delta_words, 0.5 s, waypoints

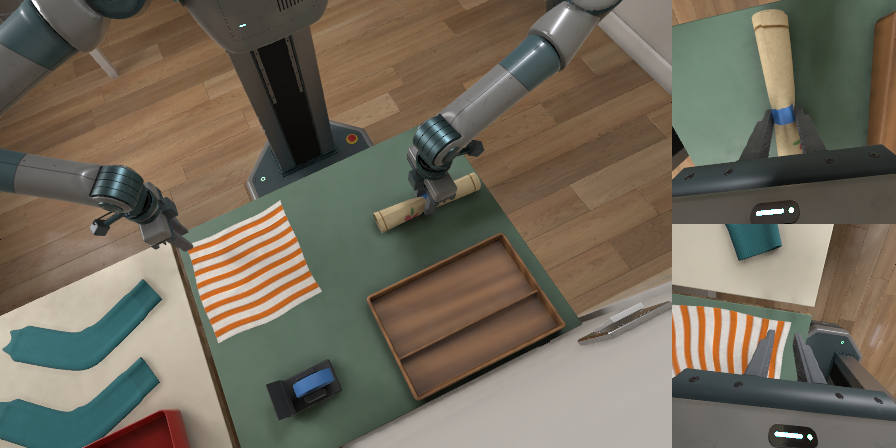R -457 865 335, 0 100 0, -42 0 91, 32. L 114 901 419, 0 100 0, 38 0 -92, 36. Base. Camera 1702, -10 92 38, 99 11 0

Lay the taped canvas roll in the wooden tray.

L right 1 up 43 near 5 close 6 B500500500
